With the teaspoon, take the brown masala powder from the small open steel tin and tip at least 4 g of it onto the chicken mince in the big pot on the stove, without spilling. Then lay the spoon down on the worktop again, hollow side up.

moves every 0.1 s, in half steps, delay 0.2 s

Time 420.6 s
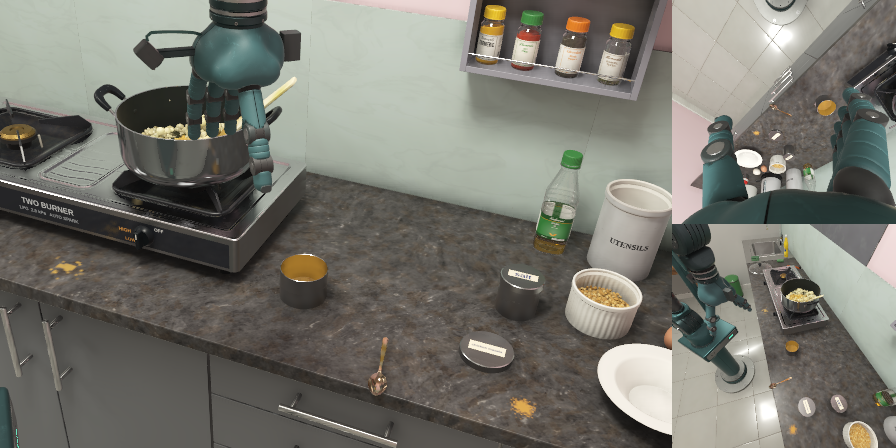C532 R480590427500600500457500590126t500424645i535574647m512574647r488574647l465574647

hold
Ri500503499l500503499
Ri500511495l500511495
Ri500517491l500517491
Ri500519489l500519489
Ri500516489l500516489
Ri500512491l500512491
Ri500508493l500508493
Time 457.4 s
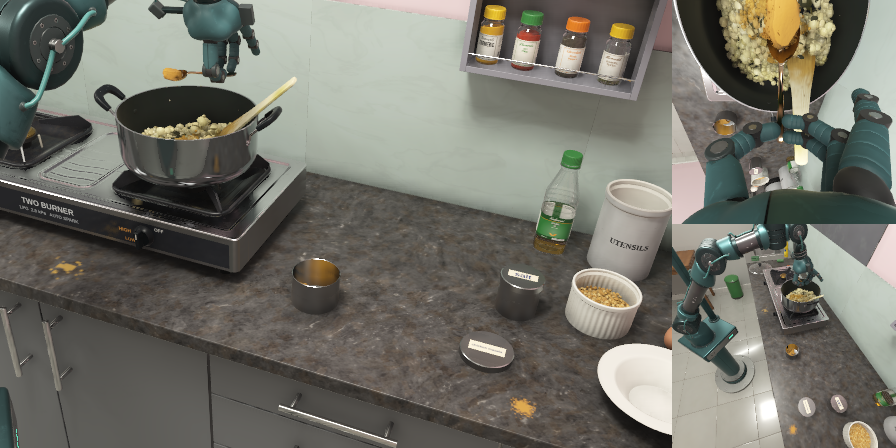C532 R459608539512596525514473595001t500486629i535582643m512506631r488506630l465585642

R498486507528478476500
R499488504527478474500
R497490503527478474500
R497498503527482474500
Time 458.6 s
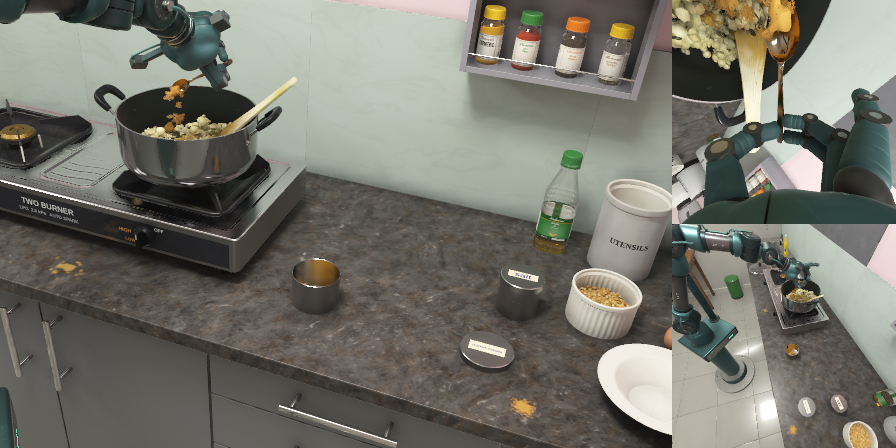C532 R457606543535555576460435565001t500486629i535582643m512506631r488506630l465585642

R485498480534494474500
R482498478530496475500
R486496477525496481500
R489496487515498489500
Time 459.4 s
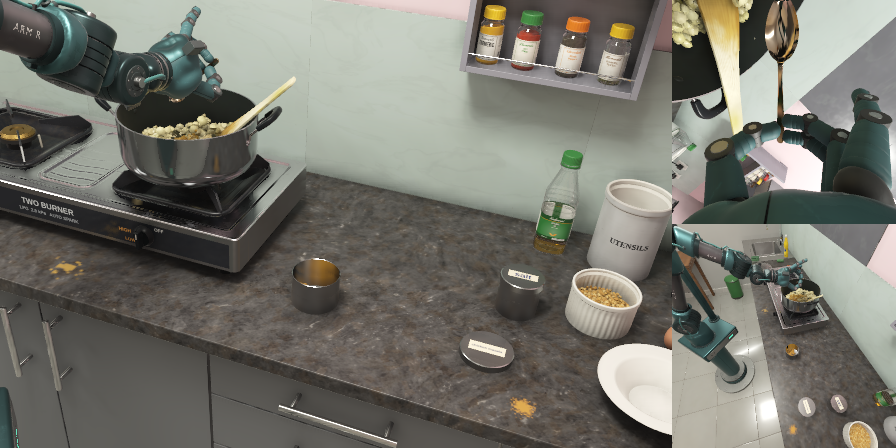C532 R453605538539521590441431542001t500486629i535582643m512506631r488506630l465585642

hold
hold
hold
hold
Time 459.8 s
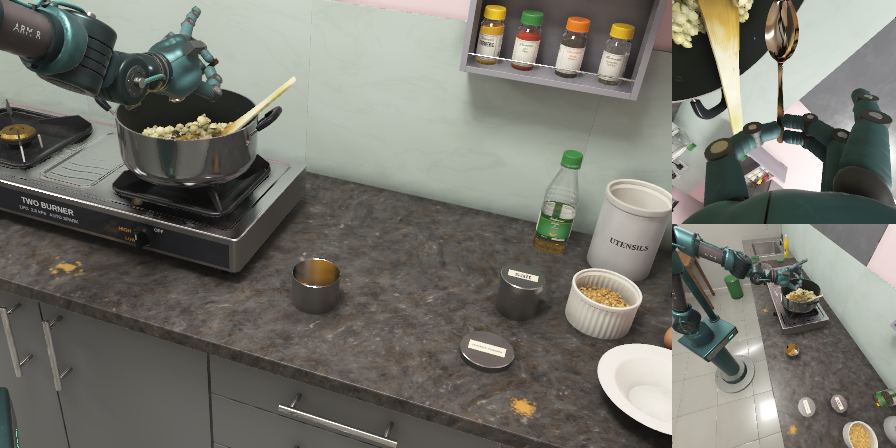C532 R453605538539521590441431542001t500486629i535582643m512506631r488506630l465585642

hold
R506486504492500503500
R511472507484502508500
R517460494473504513500
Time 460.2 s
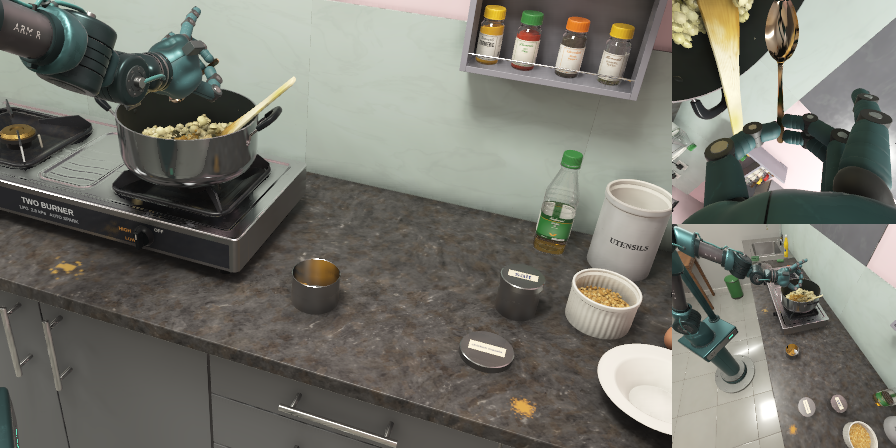C532 R453605538539521589441431542001t500486629i535582643m512506631r488506630l465585642

R516462472467504515500
R514474441465506516500
R510494417468508517500
R514506396470510516500
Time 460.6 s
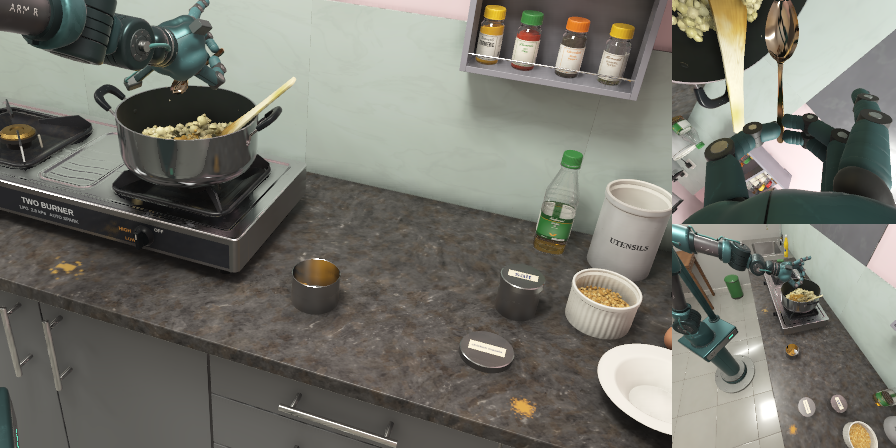C532 R456598536539539584447435555001t500486629i535582643m512506631r488506630l465585642

R518510391475512515500
R529508398480514511500
R542508410485516507500
R565512430491516503500
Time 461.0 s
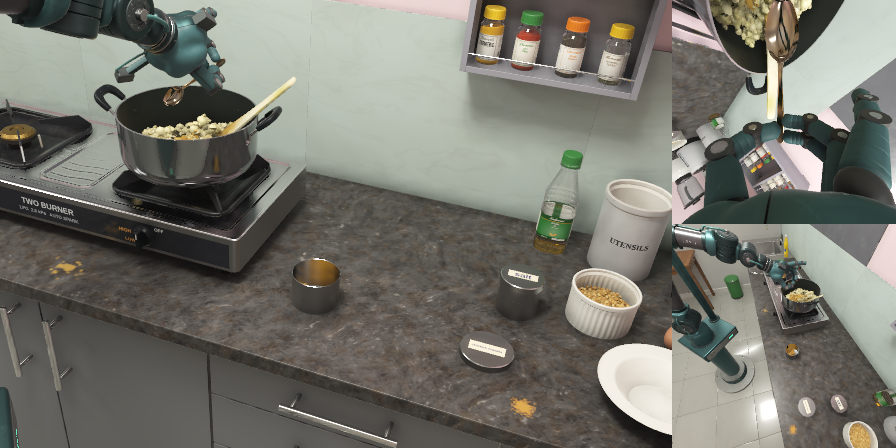C532 R459599517539557572457442569001t500486629i535582643m512506631r488506630l465585642

R584518442494518502500
R597532451496520501500
R599538454496520501500
R599546454496518501500
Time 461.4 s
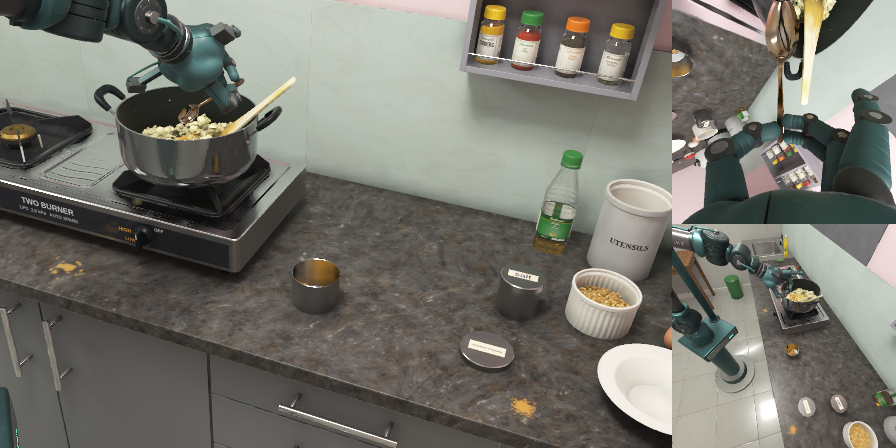C532 R472602504545562564466445576001t500486629i535582643m512506631r488506630l465585642

R596552453494518502500
R592558454494516502500
R587566456492514503500
R577576464491512503500
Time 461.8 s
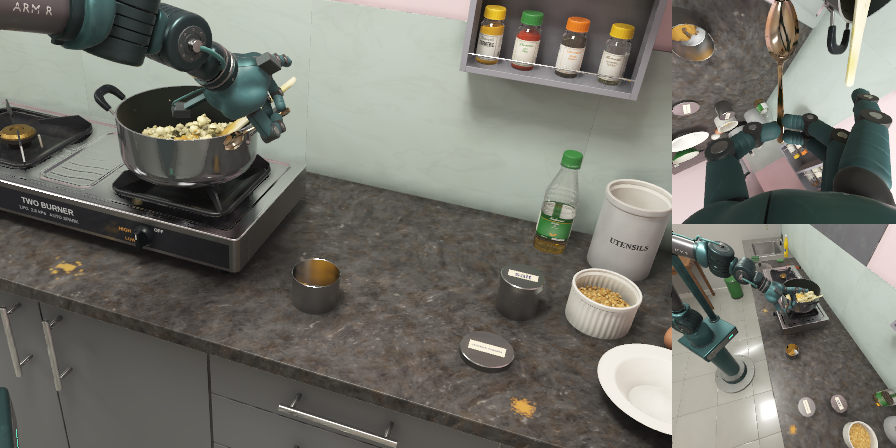C532 R490611495551564557476447581001t500486629i535582643m512506631r488506630l465585642

R561582473489508504500
R551590487485506505500
R550594492480506504500
R556588492473510501500
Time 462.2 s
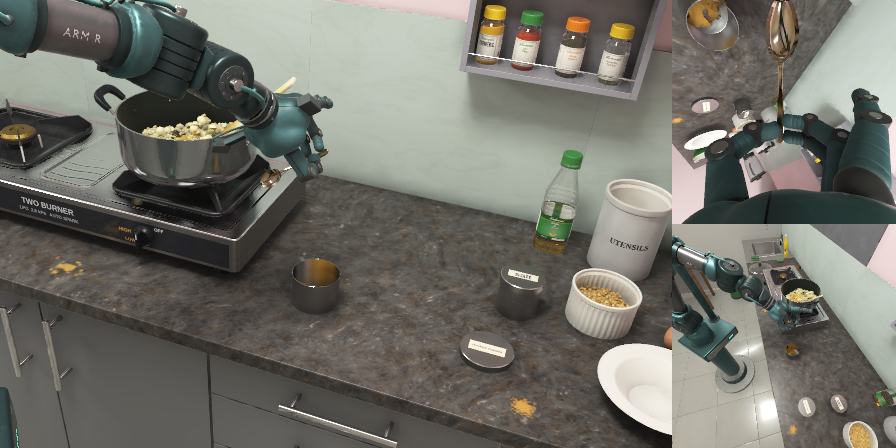C532 R504626489553569549483452586001t500486629i535582643m512506631r488506630l465585642

R566578482470516497500
R569560479466520494500
R566546476466522492500
R554534480467522490500
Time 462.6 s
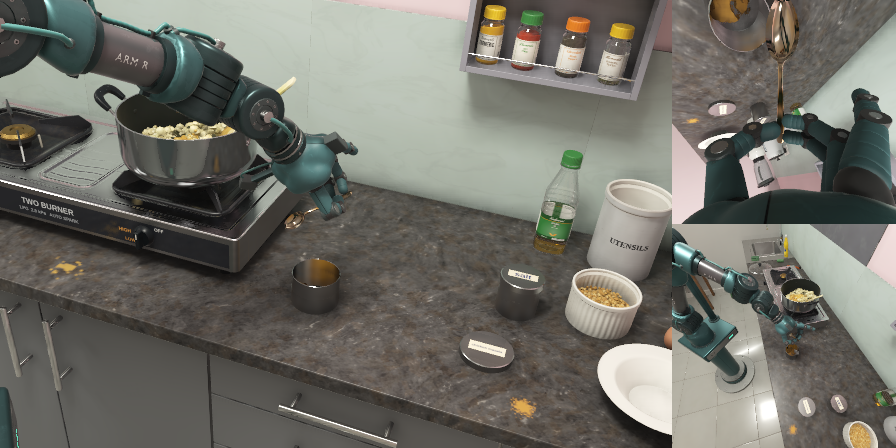C532 R516642486556576533490467594001t500486629i535582643m512506631r488506630l465585642

R543526484467524490500
R527518493468526492500
R511514501468526492500
R494512508472524492500
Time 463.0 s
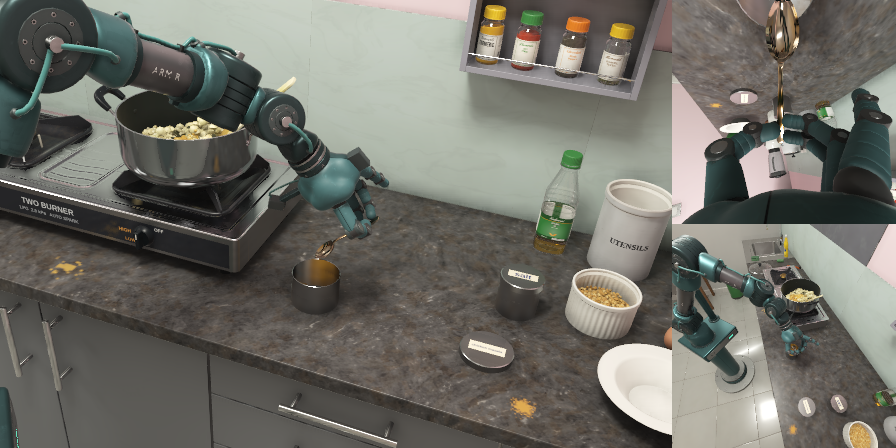C532 R526648482563577508503488599001t500486629i535582643m512506631r488506630l465585642

R484508514477520495500
R485504511
R491500505493506498500
Rm500497498r500499501l500501499
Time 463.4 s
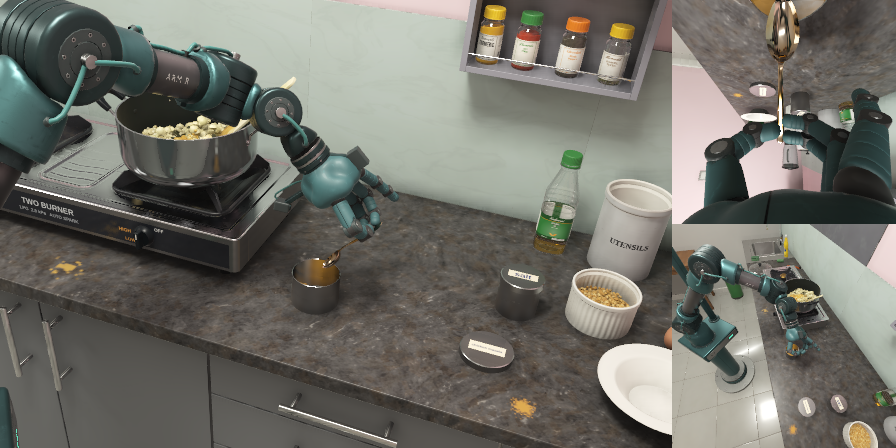C532 R525650483566574486517504599001t500486629i535582643m512506631r488506630l465585642

hold
R500500500
R498512501497502499500l500498501
R496532499494506496500
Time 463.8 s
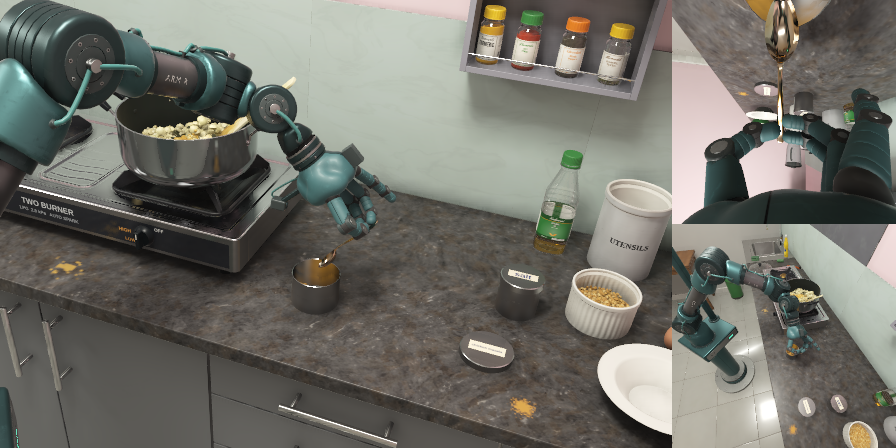C532 R524650483566573484518506598001t500486629i535582643m512506631r488506631l465585642

R494552500493508492500
R491560503492510488500
R489560506493508485500
R487556504493506485500
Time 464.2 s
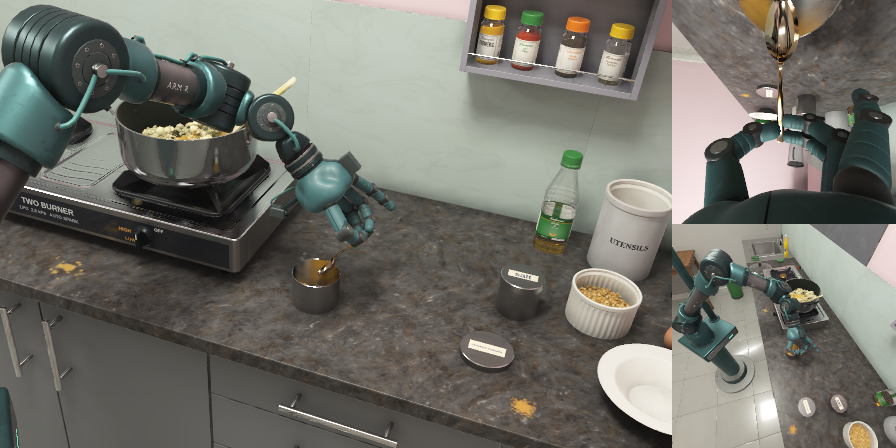C532 R523658483568570478523508597001t500486629i535582643m512506631r488506631l465583643

R490544501497502492500
R496532499500500506500
R499522498505500522500
R496522501509498533500
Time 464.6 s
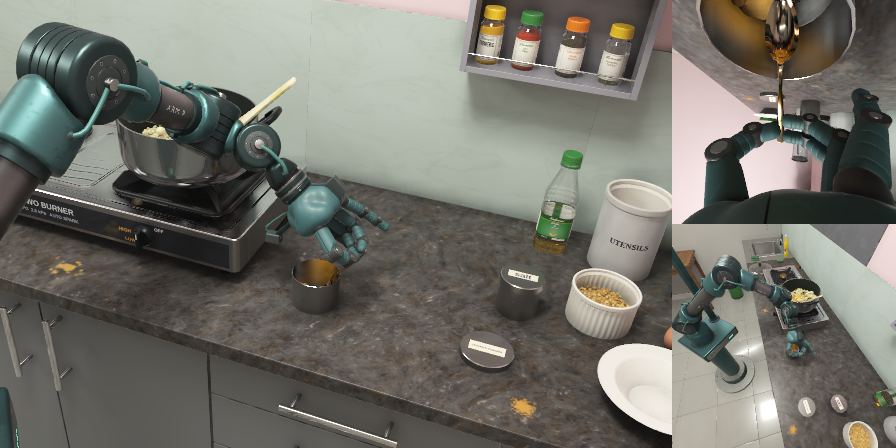C532 R522666483572565474526509596001t500486629i535582643m512506631r488506631l465583643

R489520504509500535500
R479518507508500531500
R483516506508500529500
R492514501508500531500m500497499r500498499l500499500
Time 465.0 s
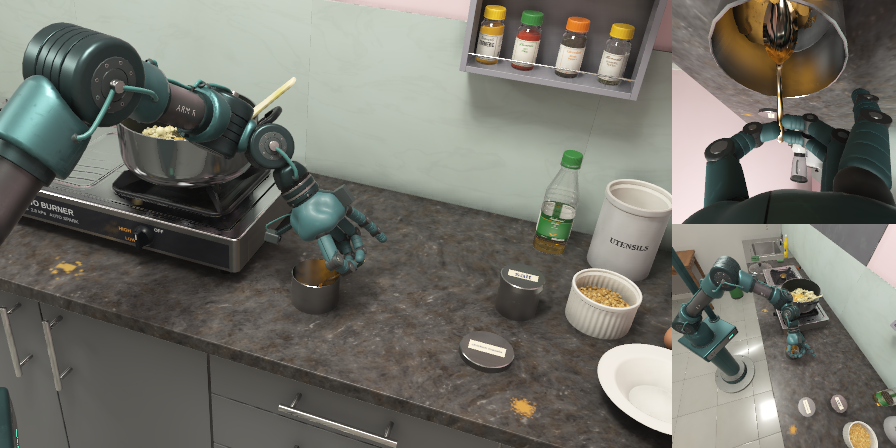C532 R520671484558579478524510597001t500486629i535582643m512505630r488506631l465583643

R511510494509500533500
R523502492509502533500
R528496491509500528500
R521496499507496521500
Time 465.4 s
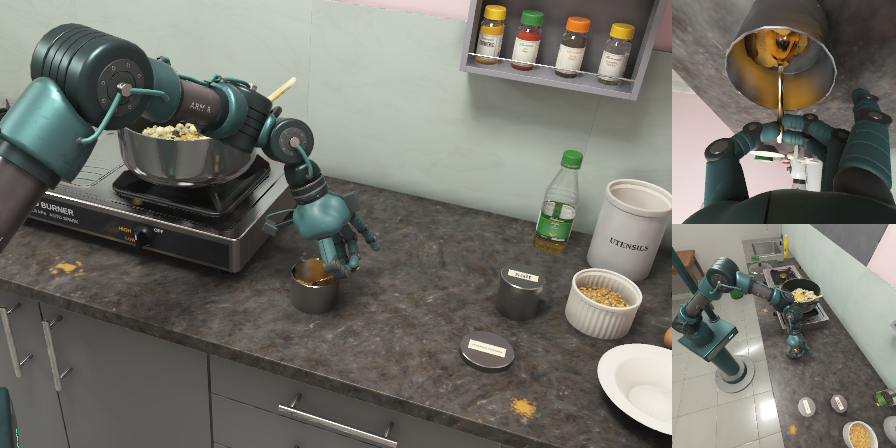C532 R519673484541589482522510597001t500486629i535582643m512506631r488506631l465582643

R513498508504484511500
R506498519503472501500
R505496522502464493500
R506492525500460487500
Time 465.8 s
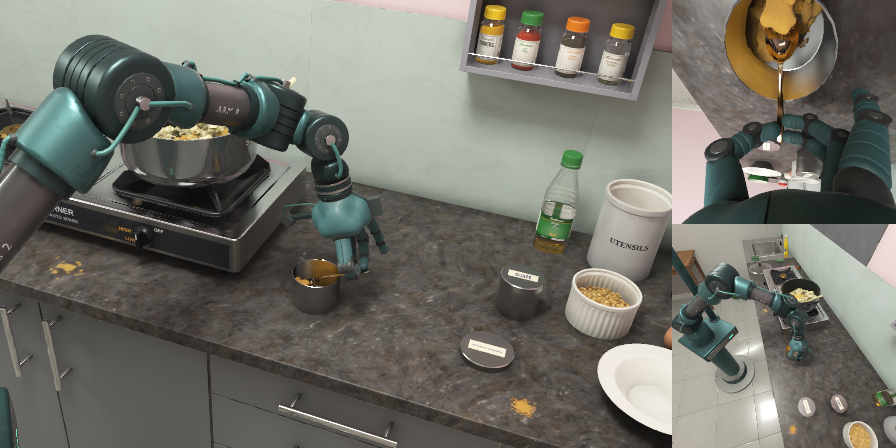C532 R522673484531594487515509598001t500486629i535582643m512506631r488506631l465582643

R506492525499460485500
R504490524499460484500
R501488523500460481500
R499486523501462478500
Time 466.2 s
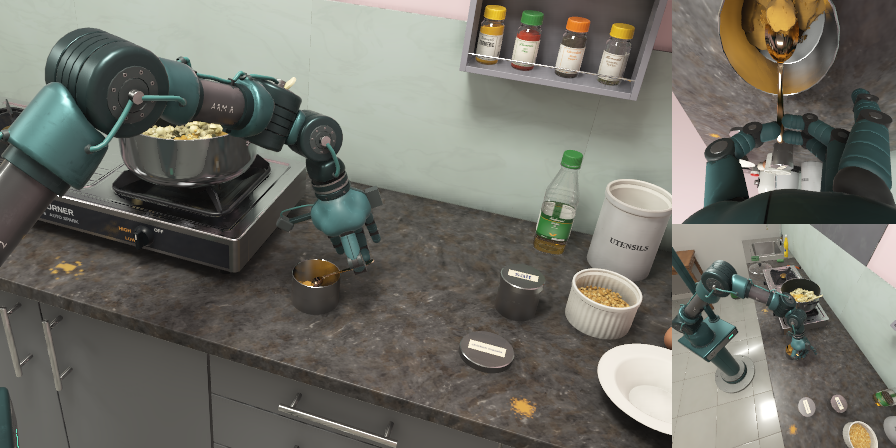C532 R524671489540592496491509599001t500486629i535582643m512506631r488506631l465582643

R496490518504470475500
R487496511507480470500
R482498502511490469500
R479502494509496472500
